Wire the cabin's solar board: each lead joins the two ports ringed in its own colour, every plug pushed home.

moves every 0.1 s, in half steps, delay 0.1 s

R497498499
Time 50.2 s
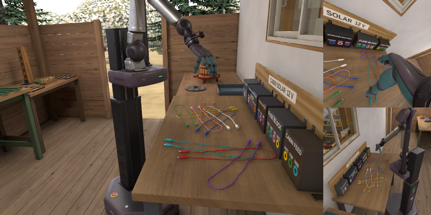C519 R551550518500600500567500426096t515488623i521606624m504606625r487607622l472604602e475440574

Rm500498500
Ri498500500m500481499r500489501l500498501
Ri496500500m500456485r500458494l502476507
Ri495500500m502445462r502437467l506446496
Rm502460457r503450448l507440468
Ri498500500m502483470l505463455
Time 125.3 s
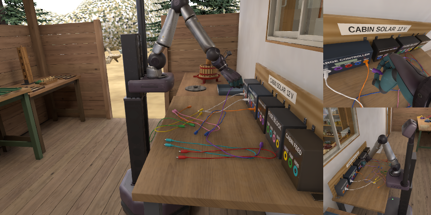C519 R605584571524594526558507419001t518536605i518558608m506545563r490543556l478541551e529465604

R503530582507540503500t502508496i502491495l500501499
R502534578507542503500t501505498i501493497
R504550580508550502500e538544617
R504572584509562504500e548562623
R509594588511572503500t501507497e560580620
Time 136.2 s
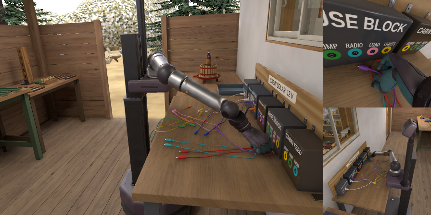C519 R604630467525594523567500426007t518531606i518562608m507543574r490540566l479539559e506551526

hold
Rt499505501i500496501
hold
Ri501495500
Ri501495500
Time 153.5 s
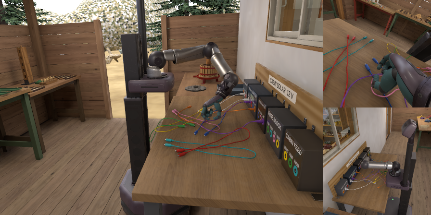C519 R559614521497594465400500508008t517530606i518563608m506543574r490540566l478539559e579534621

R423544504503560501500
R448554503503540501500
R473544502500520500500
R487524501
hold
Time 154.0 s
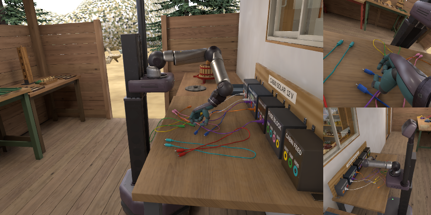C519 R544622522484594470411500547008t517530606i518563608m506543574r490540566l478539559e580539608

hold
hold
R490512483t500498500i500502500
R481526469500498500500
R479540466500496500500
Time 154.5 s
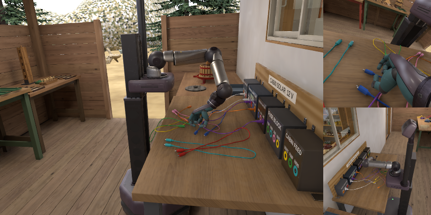C519 R542624521484594470412500547009t517530606i518564608m506543574r490540566l478539559e580540607

R487542475
R493530488
R497516495
hold
hold
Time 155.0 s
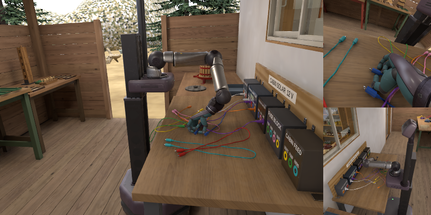C519 R540630517484594469411500546010t517529606i518565608m506543574r490540566l478539559e580544602

Rt500504501i500495500
hold
hold
Rt500503500i501495500
hold
Ri500495500
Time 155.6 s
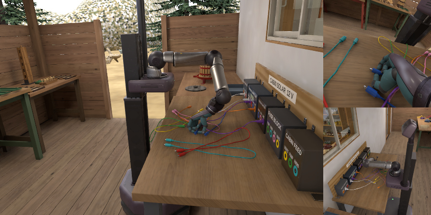C519 R541630517484594469411500546004t518532606i518560607m506543574r490540566l478539559e580544602

Rt500501499i500498499
Rt500507496i501493496m500500498r500501498l501500498
Rt501513493i502489493m500500497r500500497
Rt501513494i502488493m500500497r500500497l501500497
R498498501t501513494i502487493m500500497r500500497
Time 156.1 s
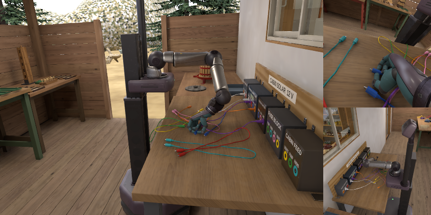C519 R540630517484594469411500546001t518535604i519558606m506543572r490540564l479539558e579545602

R498476501m500500497r500500497l501500498
R501448502502498499500t501513494m500500497r500500497l500500498e501476518
R509416511500490500500t502512494i497489494m500500497r500500497l500500498e501452537
R523398526500480500500t503507497i495494498m500500497l500500498e500438566
R545392552500458500500t504505497i494496498m500500497r500501497l500501498e493424609
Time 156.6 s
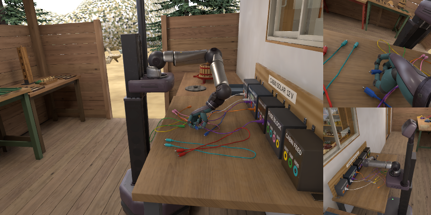C519 R541622518485594469410500543000t516535606i526555606m506543567r490540559l479540554e580541604

R568396574500440500500m500500497l500501498e481422651
R585404591500424500500t503506497i500493497m500501498l500501498e463422676
R592412599500416500500i501493497r500501499
R596426601500412500500i501494497m500501499l500501499
R597442603500410500500m500501499r499502499
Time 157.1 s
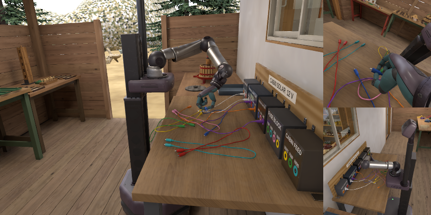C519 R557601534501594466400500498002t519534606i518558608m506544563r490541557l478541551e575525633

R599462602500410500500t500506497
R598480600500412500500
R598504600500412500500
R599524599500412500500
R599542599500410500500
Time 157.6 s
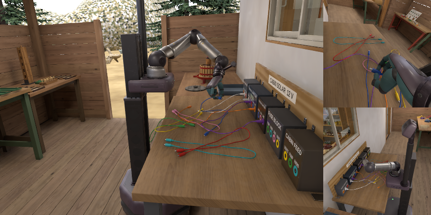C519 R579596555521594473421500438002t519534606i518558608m506545563r490543556l478542551e558513660

R601556598500412500500
R602564593499414498500t500507496i501493496
R602566584499422498500t501509495i502491495
R593558561501440497500t501511494i502490494
R580548536502462499500t501512494i502489494
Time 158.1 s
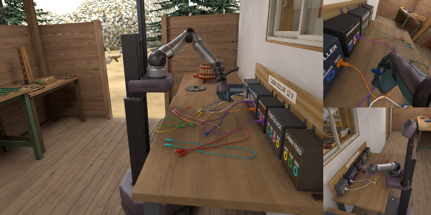C519 R601608575532594489470499404002t519534606i519557607m506545563r490543556l478542551e550511668

R552530513502480499500t501513493i502487493
R527514502t502514493
R509504499t501512494i501488493
Rt502508496i497493495
Rt502506497i494495497
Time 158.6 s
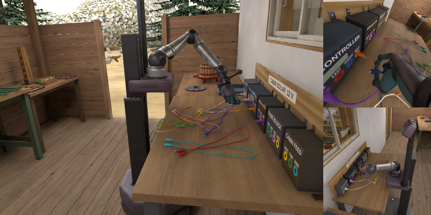C519 R610613578534594494483500401001t517535606i526555607m506545563r490543556l478542551e553513666

Rt503506497
Ri499494497
Ri501495497
hold
hold
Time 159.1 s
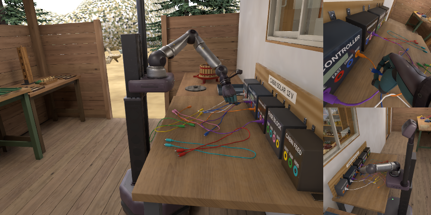C519 R610613578534594494483500401002t519534606i519558607m506545563r490543556l478542551e554513666

R498498497
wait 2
R520498495500498500500
R541500491499496503500
R564504487500496504500
R574510483500496504500
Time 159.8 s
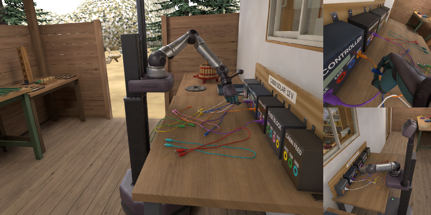C519 R613613577533594495484500401002t519534606i519558607m506545563r490543556l478542551e555513665

R566520486501496502500
R551528488
R531524493500498500500
R520512495
R517502497
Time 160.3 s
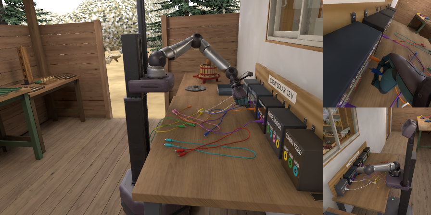C519 R626617575531595495486500401002t519534606i519558607m506545563r490543556l478542551e561520660

R515500498
R511500498
R505498497
Rt501507497i501493497
Rt501509496i501491496
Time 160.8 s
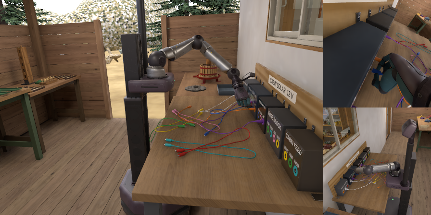C519 R628618574531595495486500401002t519534606i519558607m506545563r490543556l478542551e563522659

Rt502510495i502490495
Rt502512494i502489494
R505498501t503519489i504482489m500500501
R511498503t504524484i505478483
R515496502t504525483
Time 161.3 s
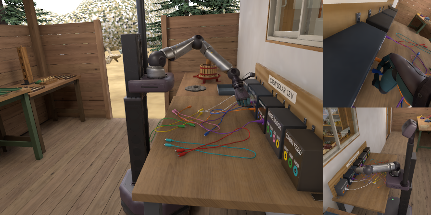C519 R628618574531595495486500401001t518535605i518557607m506545563r490543556l478542551e563522659

R523496503t504526483i506476483
R525496503m500500499
R525496506i506476482
R523494507
hold
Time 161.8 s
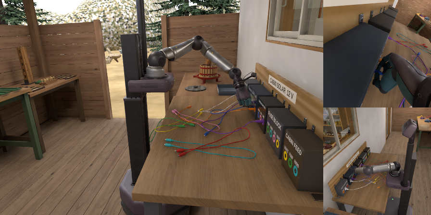C519 R630618575531595495485500401000t517536606i518558608m506545563r490543556l478542551e563524659

hold
hold
R507498500t502513492i503485492
R499498498t500499500i500499500
R498498497t500498500i500502500
Rt500496502i499504500
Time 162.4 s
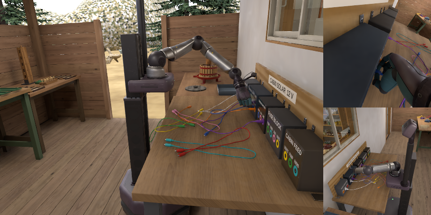C519 R630618575532595495485500401002t517535606i518559609m506545562r490543556l478542551e563523659

Rt501497500
R495496499t500497500
R481478500t500499499i500501500m500499502r500499501l500499501
R464460498500504500500m500499506r501497503
R438454482500524500500i500501499m500498507r500498506l501498505
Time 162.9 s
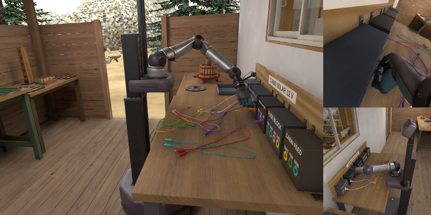C519 R630616575532595495486500401007t517531606i518563608m506544564r490542557l478541551e563522659

R415462460500548500500m500499507l501499504
R404480437500568500500m500500506r500500503l501498504
R398494424500580500500r500500502l500500504
R397504415499586498500r500500502
R396506413499590498500r500500502l501500502
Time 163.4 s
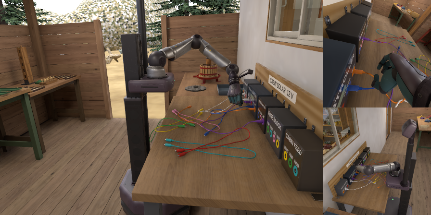C519 R612611564528595484450500414007t517531606i518564608m506543573r490540563l478539558e561521661

R398506412500590500500r500500502l501500501
R399506414500590500500m500500501r500500502
R398508412500590500500
R400508411500590500500
R400508411500590500500
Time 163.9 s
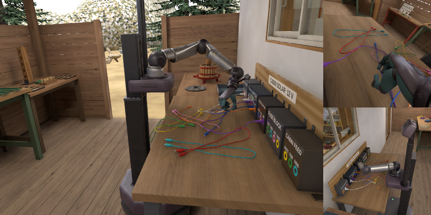C519 R590612546513594470408500462007t517531606i518564608m506543574r490540566l479539559e570529649

R400506411498590501500e544534375
R400506411498590501500e537532363
R399508409498588501500e529534354
R401514410500586500500
R406524414500582500500
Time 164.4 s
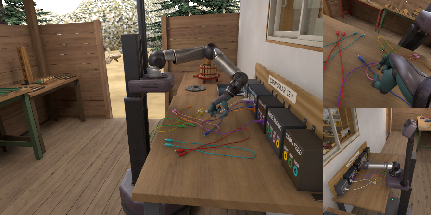C519 R569614528491594467403500525007t517531606i518564608m506543574r490540566l479539559e579535623

R427542432500564500500
R448554456500544500500
R473546479500524500500
hold
hold
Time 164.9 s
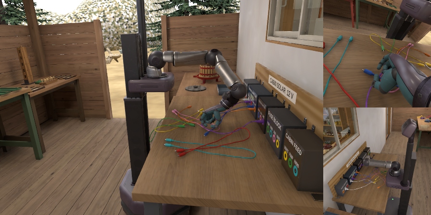C519 R557623517479594473419499559007t517531606i518564608m506543574r490540566l479539559e579542598

R497500499
hold
hold
R488512484t500497500i500502500
R480526470
R476540468t500498501
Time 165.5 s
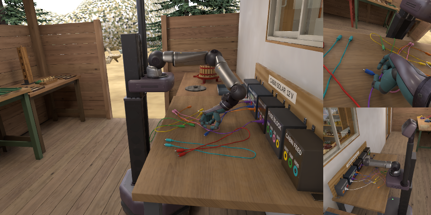C519 R556624516479594473420500559009t517530606i518565608m506543574r490540566l479539559e579543597

R484542477
R491532489
R496516498499500498500
hold
hold
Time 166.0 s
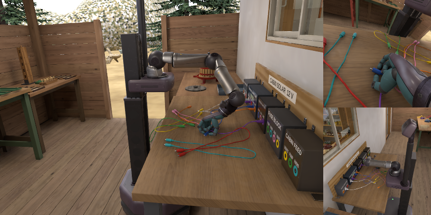C519 R553630512480594472420500559010t517529606i518566608m506543574r490540566l479539559e578547591

Rt500499500
hold
Rt500505500i500495500
Rt500504501
hold
Rt500502501i501496501
Ri501496500
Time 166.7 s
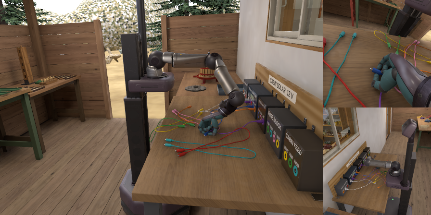C519 R553630512480594472420500559005t518532606i518561607m506543574r490540566l479539559e578547591

Rt499498500i500495500
Rt500501499i500498499
Rt500508496i501493496m500500497r500501498l500500498
Rt501514493i502489493r500500497
Rt501514493i502488493m500500497r500500497l501500497
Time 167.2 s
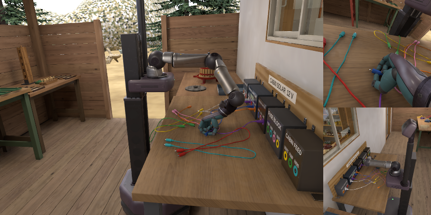C519 R553630512480594472420500559003t518533606i518558607m507543574r490540565l479539559e578547591

R498488501t502514494i503486493m500500497r500500497
R500466500m500500497r500500497l501501498e502488508
R502436503500494500500t501512495i502488494m500500497r500500497l500500498
R510412508500484500500t501508497i502492496m500500497r500500497l500500498
R521408520500468500500t500506498i500494497m500500497l500500498
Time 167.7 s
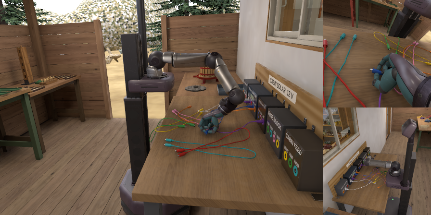C519 R553626512480594472419500559001t518534606i520557607m507543569r490540560l479540555e578545593

R536424532500448500500t501506497m500500497r500501497l500501498
R549444543500432500500m500500497l500501498
R556458546498422501500m500501498
R557468548498418501500e491468632
R557472548498416501500m500501499r500501499l500501499e484470624
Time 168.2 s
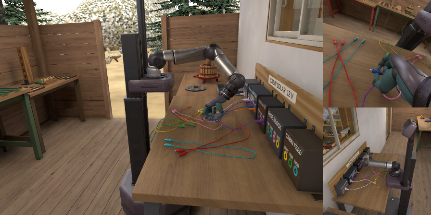C519 R562612518492594467404501526002t517534606i518558608m507544564r490541557l479541552e580534612

R557478548500416500500e477468617
R557482545500416500500e471462604
R557488545500418500500r499502499
R557492545498418501500
R557496545498418501500
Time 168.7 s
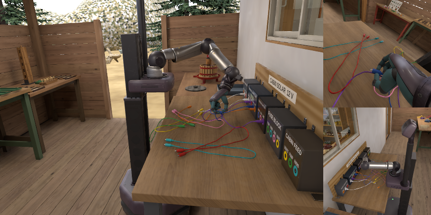C519 R575607527512594468406500467002t517534606i518558608m507545563r490542556l478542551e575527635

R556502543500416500500
R558506542500416500500
R558510542500416500500
R561512540500418500500t500506497
R565516538500420500500
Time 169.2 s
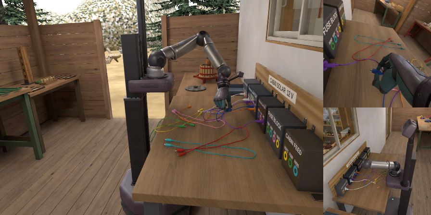C519 R588608536527594480441500419002t517534606i518558608m507545563r490543555l478542551e568514643

R569518529499432498500t500507496i502491495
R570522519499452498500t500509495i502490494
R558520507499472498500t500510494i502489493
R536514502t500506497i501493496m500500499
Rt501505498
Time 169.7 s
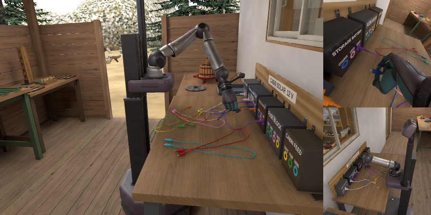C519 R602612543533594493480500402001t516535605i518557607m507545563r490543555l478542551e567504634

R504500500502498499500
hold
R499498498
hold
hold
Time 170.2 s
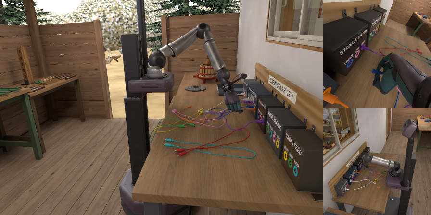C519 R604613543534594494483500401002t516534606i518558607m507545562r490543555l478542551e567504633

R519500496499506498500
R543502490498512497500
R568506489499518494500
R579510488499522494500
R570520488500518496500
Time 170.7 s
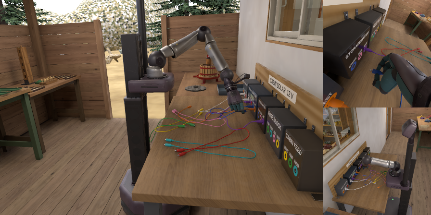C519 R610613541535593492478500403002t516534606i518558607m507545562r490543555l478542551e569510636

R554528493
R534524494t500507496i502491495
R522512494499502498500t500506497i502493496
R516502495
R516500495
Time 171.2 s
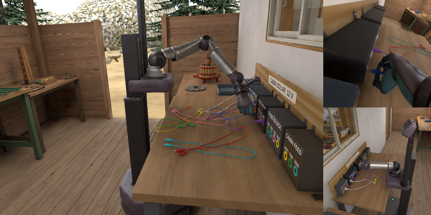C519 R621618540536593489470500405002t515534606i519558607m507545562r490543555l478542551e573523638

R512500497i500493497
hold
Rt502506497i501492496
Rt503508496i502490494
Rt503509495i502488493
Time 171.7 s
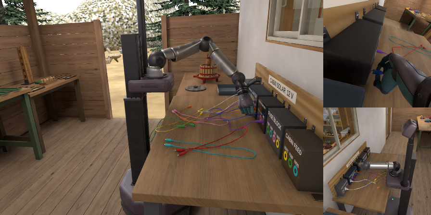C519 R623618539536593488469500405001t514535605i518558608m507545562r490543555l478542551e574525638

Rt503511495i502487493
Rt504512494i503486492
Rt504513493i503486491
R502498503i501486492
R493496504
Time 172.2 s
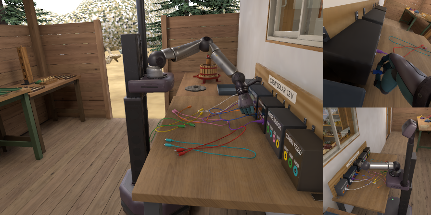C519 R623618539536593488469500405001t513535605i519557607m507545562r490543555l478542551e574525638

R488498503
R487500498
Rt503510495i502489494
R497500495t503505497i501493496
R502500496t503505498i501494497
